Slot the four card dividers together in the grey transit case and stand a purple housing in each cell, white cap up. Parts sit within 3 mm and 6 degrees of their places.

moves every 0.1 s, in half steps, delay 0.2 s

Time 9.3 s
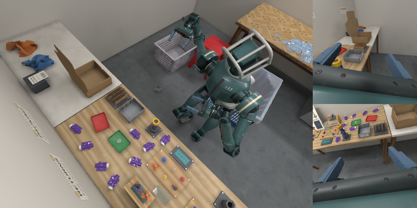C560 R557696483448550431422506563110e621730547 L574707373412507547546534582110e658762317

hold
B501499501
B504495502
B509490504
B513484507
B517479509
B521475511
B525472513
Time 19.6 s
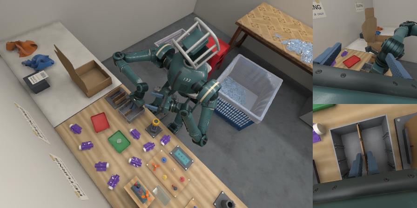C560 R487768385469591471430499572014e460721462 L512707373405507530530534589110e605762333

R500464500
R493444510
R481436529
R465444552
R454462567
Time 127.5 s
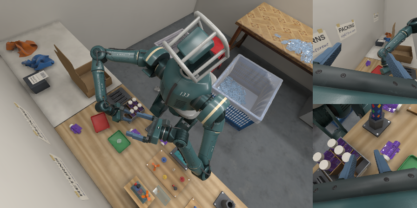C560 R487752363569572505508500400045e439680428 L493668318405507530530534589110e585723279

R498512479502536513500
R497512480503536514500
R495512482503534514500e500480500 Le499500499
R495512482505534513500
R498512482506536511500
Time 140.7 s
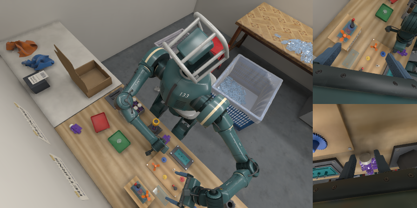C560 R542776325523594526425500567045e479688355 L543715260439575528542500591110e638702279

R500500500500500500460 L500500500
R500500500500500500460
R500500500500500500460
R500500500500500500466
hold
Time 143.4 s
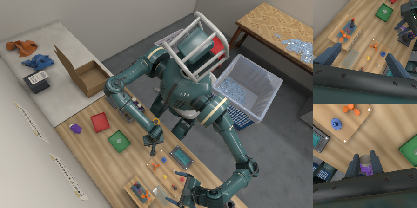C560 R521749318501600497403500476027e466664365 L543716260439574528542500591110e637703279

R477490519489464495500
R475488521488464492500e462492547
R475490523488462492500
R475490526488462492500
R476492529491464492500
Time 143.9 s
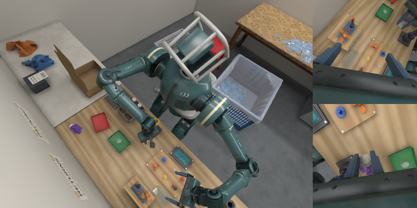C560 R515746322510599486417501445027e456663377 L543716260439574528542500591110e637703279

R474490531491464492500
R476492532493462490500
R476492532491462489500
R477490533493462488500
R477490533494462489500
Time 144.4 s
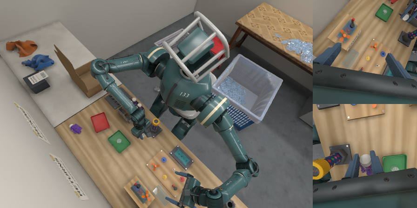C560 R509744329521596483437500422027e448665389 L543716260439574528542500591110e637703279

R476490535494462489500
R476492535495462487500
R476490535495462487500
R476490535497462489500e491512541
R477490536498462487500e494510536
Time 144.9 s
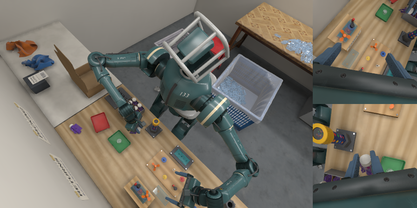C560 R502741339538592489470501405027e441671408 L543716260439574528542500591110e637703279

R476490538498462487500
R474490539498462487500
R474488539501462487500
R474488539501462487500
R474490539501460487500
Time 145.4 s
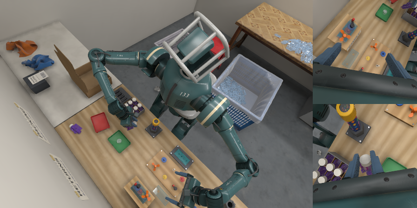C560 R496739349550587502503500400027e439675417 L543716260439574528542500591110e637703279

R472490539502462489500
R472490539505462489500
R473490541505462489500
R473492541505462489500e501496496
R473492541505462489500
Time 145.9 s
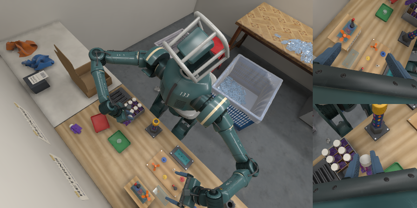C560 R488736359556580522537500407027e439677419 L543716260439574528542500591110e637703279

R473494538507462490500
R474502536508464491500
R481516526507470493500
R489526515505478494500
R495520506503488497500
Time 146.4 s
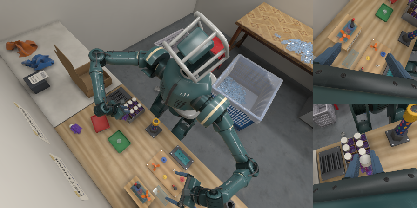C560 R481735369552573545565500424027e439678416 L543716260439574528542500591110e637703279

R499508501
hold
hold
hold
hold
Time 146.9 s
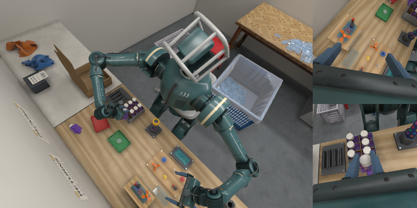C560 R480738370550571550571500430027e439679415 L543716260439574528542500591110e637703279

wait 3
R503502500507500493500
R506504503515500484500
R507508507523500478500
R509508508526500475500
R510508507526500475500
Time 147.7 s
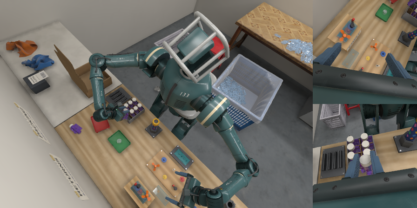C560 R481739371555563555571500429027e440681413 L543716260439574528542500591110e637703279

R509508505522500477500e508524471
R504506504518498481500e508514471
R503506503512500487500
R501518501507500493500e505506480
R501532501e505506480
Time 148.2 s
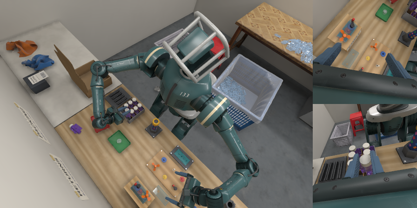C560 R483741372565539566571500430027e442688406 L543716260439575528542500591110e637702279

R501536499
R503534497
R501534499
R500532500
R499532501
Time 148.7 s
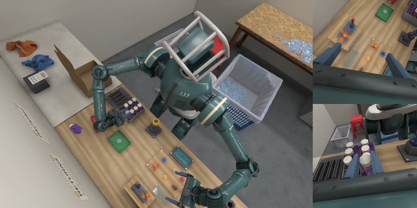C560 R484748372566536566571500430027e443691402 L543716260439574528542500591110e637702279

R500528500
R500522500
R500514500
hold
R500502500
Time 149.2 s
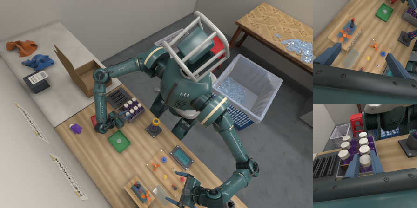C560 R483756372566536566571500430027e445695400 L543716260439574528542500591110e637702279

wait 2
R500498500
R500496500
R500496503
hold
R501502501
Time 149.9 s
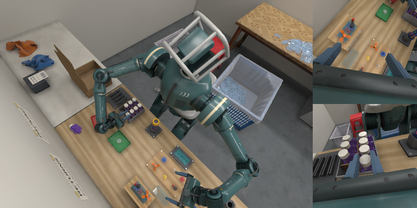C560 R484755372565537566571500430027e445695400 L543716260439574528542500591110e637702279

R501504501
hold
R500502500
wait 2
R500500500500500500518
hold
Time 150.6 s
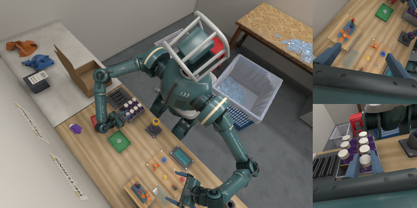C560 R484756373565536566571500430027e445695401 L543716260439574528542500591110e637702279

hold
hold
hold
hold
R499486499499502501500
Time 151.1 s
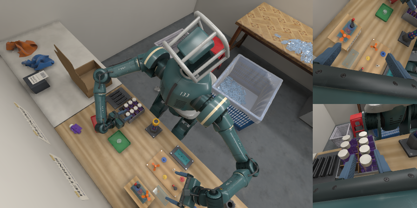C560 R484756373565536566571500430045e445695401 L543716260439574528542500591110e637702279

R496458493496506504500
R491428489492510509500e481446529
R487406485491514513500e480432539
R478400482489518515500e484432540
R464404480486522517500e487434549
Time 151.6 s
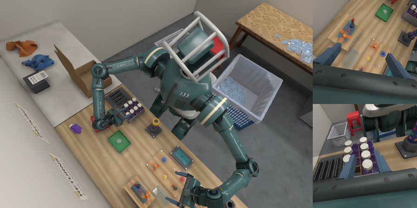C560 R482743371567544560566501425045e441686406 L543716260439574528542500591110e637703279

R448420479484526520500e492444547
R440442479485526522500e496458543
R431460480487526523500e498466534
R426476480488528524500e501470531
R423488480490528526500
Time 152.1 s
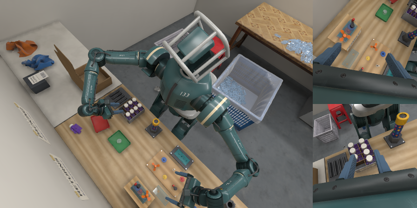C560 R468724365568563537548501412045e439672418 L543716260439574528542500591110e638702280

R420496480490526526500
R419498481491526527500
R416502482492526529500
R415502483492528529500 L500500500
R416502484494526530500
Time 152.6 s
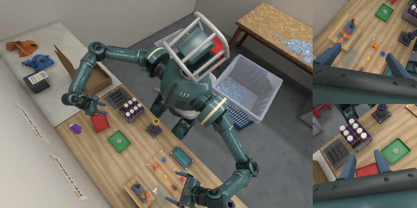C560 R447723360557581516525501403045e440668422 L543716260439574528542500591110e637703279

R413500485497528530500
R415500483498526528500e503484491
R413502485498526528500e502482489
R415500486500526530500
R416502487502528530500
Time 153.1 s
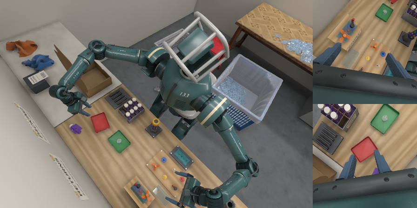C560 R424723355536593501501501400045e440665422 L543716260439574528542500591110e637702279

R416504487502528530500
R416510487505526530500
R422520490507526528500
R430534490507528528500
R436550492508528529500
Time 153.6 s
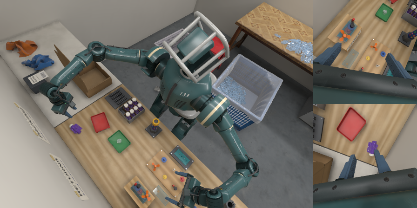C560 R403725352511599498476501403045e441664415 L543716260439574528542500591110e637702279

R445568495511526529500
R455588496512526525500
R466600498511526524500
R477610501512522522500
R489602503511518518500
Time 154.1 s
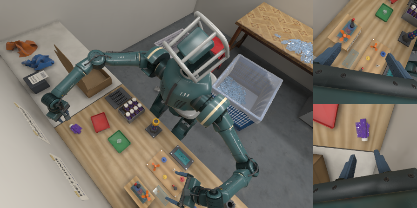C560 R389743351487599507454500411045e441671405 L543716260439574528542500591110e637702279

R496582502507512512500
R499552501504508507500
R501526501502504504500
hold
hold
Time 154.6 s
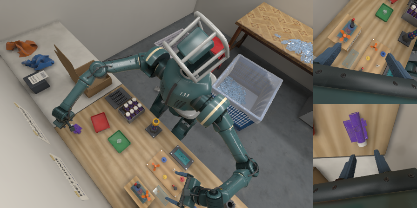C560 R388760351478597515445500417045e443680399 L543716260439574528542500591110e637702279

hold
R499526504
R497550509
R497562509503498500500
R496554504
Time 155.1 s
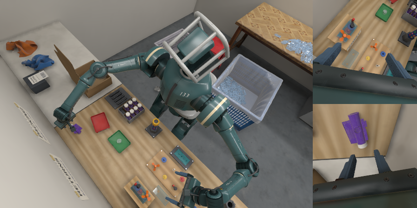C560 R388766352478596515445500416045e443683399 L543716260439574528542500591110e637702279

R497544503
R497534503
R497520503
hold
hold
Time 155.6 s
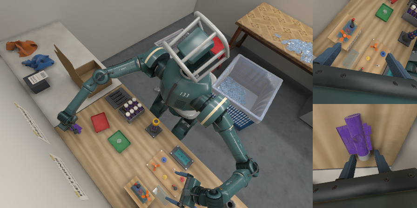C560 R387776353478596515446501416045e445691395 L543716260439574528542500591110e637702279

R500498500499500501460
R500498500500500500460
R500500500500500500460
R501502499500500500466
hold
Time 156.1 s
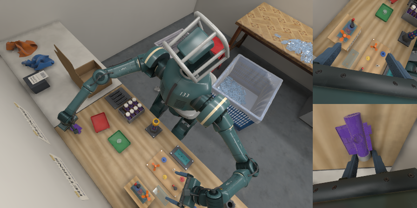C560 R387776353477596515446500416028e445691395 L543716260439574528542500591110e637702279

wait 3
R503482497500502500500
R512466493500506500500
R533462479500516500500e494460500
R560472465501524499500
R576482454501530499500
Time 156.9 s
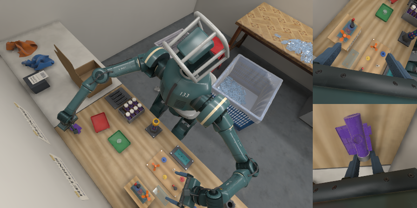C560 R389772352477596516443500418027e444686397 L543716260439574528542500591110e637702279

R586490449501536499500
R586496449501536499500
R586498449499536499500
R586502449499536499500
R582504451500536500500
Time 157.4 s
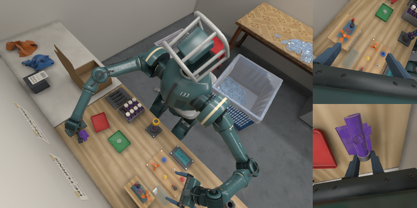C560 R409768340483596522422500438027e447682389 L543716260439574528542500591110e637702279

R575510455501536499500
R568516460500534497500
R553522470499528499500
R533526479500522500500
R517526488500516500500
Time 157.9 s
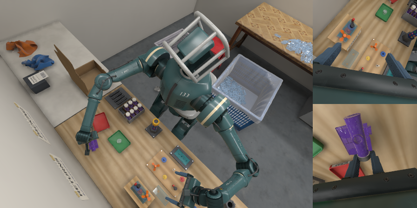C560 R429771328491596525406501465027e452685380 L543716260439574528542500591110e637702279

R507526496500510500500
R500516500
R500506500500502500500
hold
hold
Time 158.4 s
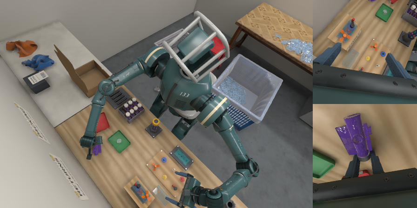C560 R432776327494596526403500476027e455689377 L543716260439574528542500591110e637702279

R500502500500500500518
hold
hold
hold
R500494500497500500500
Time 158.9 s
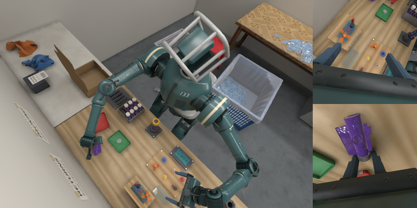C560 R432776327494596526403501476041e455689377 L543716260439574528542500591110e637702279

R501472496491500497500
R501450493484500496500
R498448496473500494500e459448558
R499460501466500493500
R497474506462500491500
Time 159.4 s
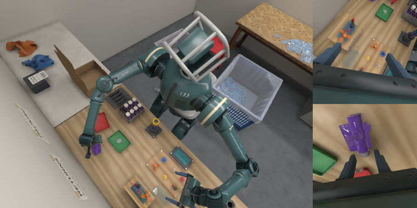C560 R433770325496598518403500476045e449682384 L543716260439574528542500591110e637702279

R499482507462500491500
R497488509463500490500
R497490509462500491500
R496494510462500491500
R496494510462502491500
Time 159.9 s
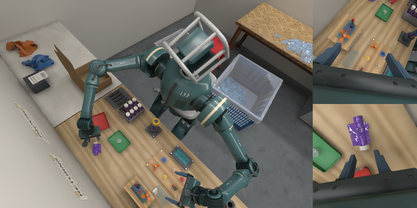C560 R432764327504599484403500476045e441678406 L543716260439574528542500591110e637703279

R496494510463500490500
R498494511464500491500
R496496510470500494500
R496496507477500495500
R497496503489500498500
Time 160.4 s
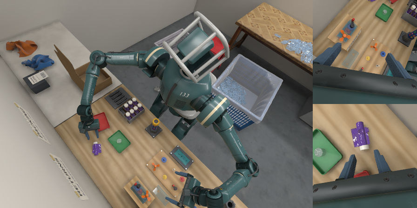C560 R432763330511587453403500476045e439684425 L543716260439574528542500591110e637703279

hold
hold
hold
R505526491
R509548481501502499500
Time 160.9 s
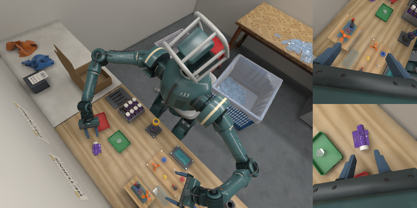C560 R431762330513584447403500476045e440685427 L543716260439574528542500591110e637703279

R511558477
R506548481
R504540484
R504530487
R501518493
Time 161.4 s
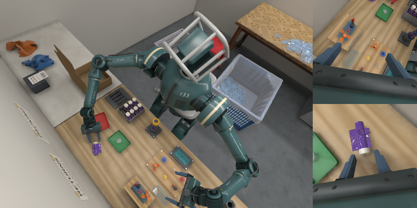C560 R433773326513584447403501477045e440691421 L543716260439574528542500591110e637703279

hold
hold
R500502500500500500460
R500502500500500500460
R501502501500500500462
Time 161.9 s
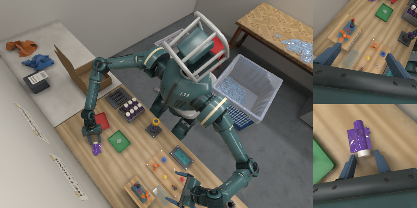C560 R433776325513584447403500477043e441693419 L543716260439574528542500591110e637703279

hold
hold
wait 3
R501480501506504500500
R502456504511510502500e491448492
R505434510516516504500
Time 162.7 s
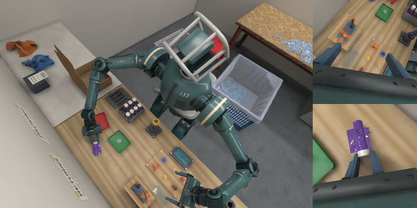C560 R433776325513584447403500477027e441692419 L543716260439574528542500591110e637703279

R512432522521522504500
R520442538526526502500
R526454546528526502500
R530462550528526499500
R533466553528526499500
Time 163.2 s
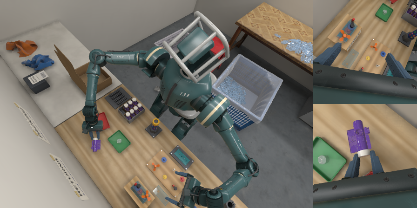C560 R436761331502592461400500495027e439674420 L543716260439574528542500591110e637702279

R534470554527528498500
R536472555528528496500
R537474557528526493500
R540474557528526493500e504470504
R540472557528526491500e506470500
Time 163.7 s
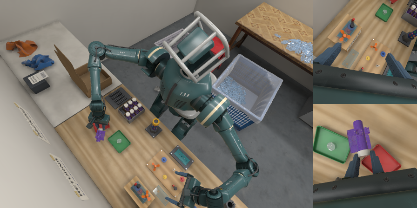C560 R443753344496598483402499517027e440667422 L543716260439574528542500591110e637702279

R541470555528526491500
R541470555527526489500
R541470555525526488500
R541472555525526485500
R541472555525526485500
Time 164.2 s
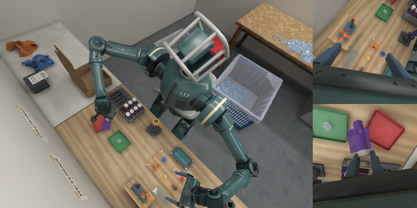C560 R453746359501600507408498540027e441660423 L543716260439574528542500591110e637703279

R543474554524526484500
R541476552524526484500
R540480548522526482500
R535488544521524484500e498518523
R525502532516520485500
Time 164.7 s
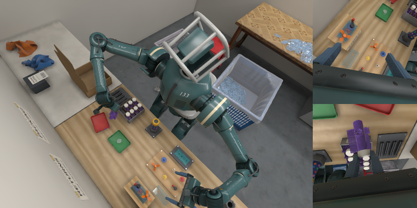C560 R464738373518595526420498561027e442659428 L543716260439574528542500591110e637703279

R515514519512514490500
R509512508505508494500
R503506503
hold
R500500500500500500500
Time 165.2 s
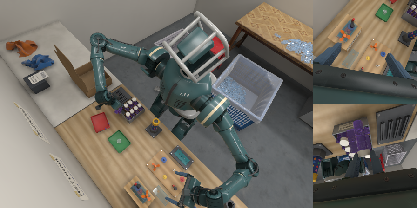C560 R470739380532588534431498572027e441662432 L543716260439574528542500591110e637702279

R500500500501500499500
R501502501507500493500
R503504503512500487500
R504506504518502481500
R506506505520502478500
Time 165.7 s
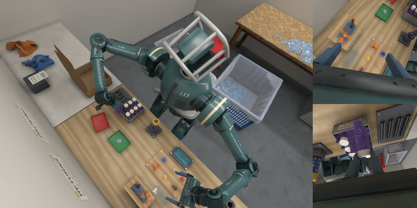C560 R470739381535586536431498572027e441663430 L543716260439574528542500591110e637702279

R506506505522500477500
R506504505522500477500
R504504507522500477500
R503504506520500478500
R503504503515500484500
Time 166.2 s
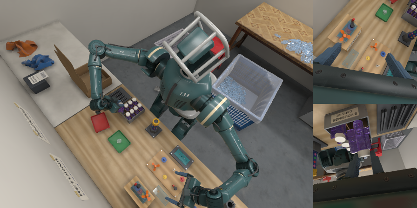C560 R472740382551569551431497573027e440669421 L543716260439574528542500591110e637702279

R503506503511500488500
R500518503
R500532500
R501536499
R501534499
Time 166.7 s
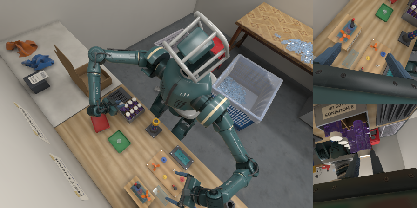C560 R472743383559557558431497572027e439673416 L543716260439574528542500591110e637702279

R501532499
R500532500
R499532501
R499528501
R500522500
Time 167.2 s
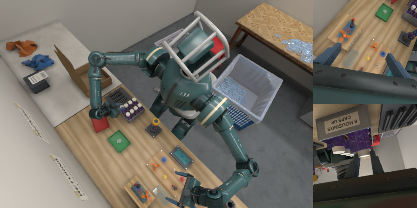C560 R472752383558557558431497572027e440678414 L543716260439574528542500591110e637702279

R500514500
R500506500
R500502500
hold
hold
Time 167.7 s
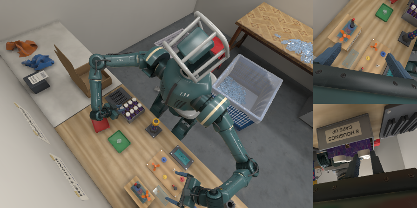C560 R472756383558557558431497572027e440680413 L543716260439574528542500591110e637702279

R500502500500500500518
hold
hold
hold
hold
hold
